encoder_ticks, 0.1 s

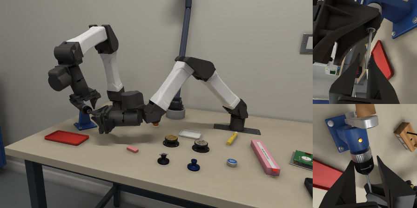R joints -1 18 94 84 78 -57, 317 -305 888, -28 21 -94, -77 54 35, 46. L joints 49 50 94 -45 59 93, 365 -244 887, 17 -98 -12, -14 10 -98, 20. Camera 1024 224 1148, -92 -30 -26, -32 95 3
2040,2253,3119,3008,2938,1398,46,2607,2614,3116,1533,2721,3105,20

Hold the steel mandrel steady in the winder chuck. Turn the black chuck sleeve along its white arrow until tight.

2039,2251,3138,2995,2940,1394,46,2608,2619,3121,1526,2721,3105,20
